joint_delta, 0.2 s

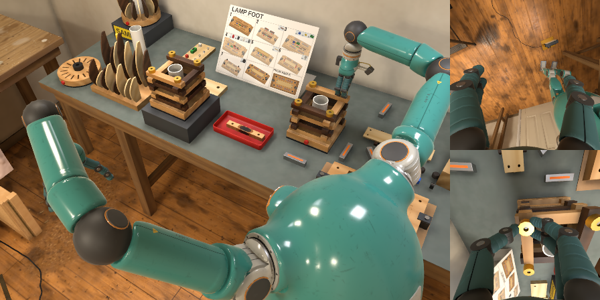R joints 91 94 -76 87 104 -91 -100, 450 -486 185, -1 0 -100, -40 92 1, 15, tips 0 -17 145, 12 16 146, -12 15 146. L joints -6 138 19 77 136 -95 93, 401 457 358, 0 -1 -100, 0 -100 1, 126, tips 0 75 145, 12 -74 147, -12 -74 147. Torso joints 472. Base. Camera -316 449 1112, 60 -34 -73, -53 -84 -5

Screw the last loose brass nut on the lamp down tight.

R499500503503497497789485t500517492i500486495m500486495 L500500500500500500500500 B500500500
